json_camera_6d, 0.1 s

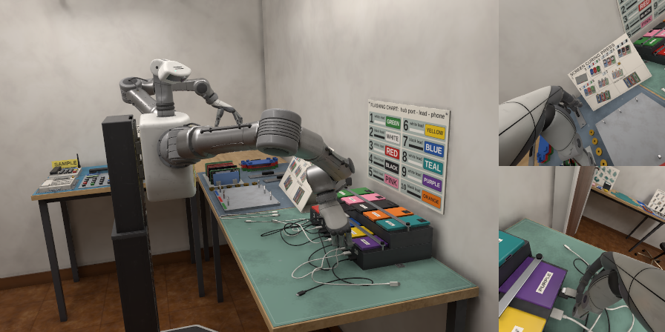R 294 250 1280, 22 87 44, 12 42 -90, 0, tips 18 39 122, 22 53 123, 7 48 68, -11 47 61. L -104 -182 2001, 5 97 24, -97 11 -22, 104, tips 9 10 133, 25 -112 135, 6 -113 135, -11 -113 131. Base. Camera 633, -5 -97 -24
{"right": {"position": [0.294, 0.250, 1.280], "rotation": [0.968, -0.250, 0.010, 0.119, 0.424, -0.898], "gripper": 0.000, "thumb": [0.018, 0.039, 0.122], "index": [0.022, 0.053, 0.123], "middle": [0.007, 0.048, 0.068], "ring": [-0.011, 0.047, 0.061]}, "left": {"position": [-0.104, -0.182, 2.001], "rotation": [0.240, 0.223, -0.945, -0.969, 0.106, -0.221], "gripper": 0.104, "thumb": [0.009, 0.010, 0.133], "index": [0.025, -0.112, 0.135], "middle": [0.006, -0.113, 0.135], "ring": [-0.011, -0.113, 0.131]}, "base": [0.000, 0.000, 0.000]}

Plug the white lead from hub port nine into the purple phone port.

{"right": {"position": [0.294, 0.250, 1.280], "rotation": [0.968, -0.251, 0.007, 0.114, 0.415, -0.902], "gripper": 0.000, "thumb": [0.018, 0.047, 0.119], "index": [0.022, 0.046, 0.118], "middle": [0.007, 0.048, 0.069], "ring": [-0.011, 0.047, 0.061]}, "left": {"position": [-0.104, -0.182, 2.001], "rotation": [0.240, 0.223, -0.945, -0.970, 0.105, -0.221], "gripper": 0.104, "thumb": [0.009, 0.010, 0.133], "index": [0.025, -0.112, 0.135], "middle": [0.006, -0.113, 0.135], "ring": [-0.011, -0.113, 0.131]}, "base": [0.000, 0.000, 0.000]}
